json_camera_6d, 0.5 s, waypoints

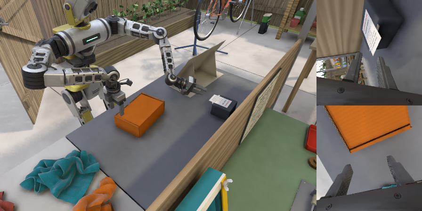R -208 22 1065, 0 77 64, 74 43 -52, 68. L 267 -84 1261, 93 32 19, -34 53 77, 28. Base. Camera 1659, 0 -77 -64
{"right": {"position": [-0.208, 0.022, 1.065], "rotation": [0.677, -0.469, 0.567, 0.736, 0.434, -0.520], "gripper": 0.068}, "left": {"position": [0.267, -0.084, 1.261], "rotation": [-0.149, 0.781, -0.606, -0.342, 0.534, 0.773], "gripper": 0.028}, "base": [0.000, 0.000, 0.000]}

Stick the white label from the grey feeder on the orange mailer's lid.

{"right": {"position": [-0.208, 0.022, 1.065], "rotation": [0.677, -0.469, 0.567, 0.736, 0.433, -0.520], "gripper": 0.068}, "left": {"position": [0.308, -0.057, 1.281], "rotation": [-0.149, 0.781, -0.606, -0.342, 0.534, 0.773], "gripper": 0.024}, "base": [0.000, 0.000, 0.000]}
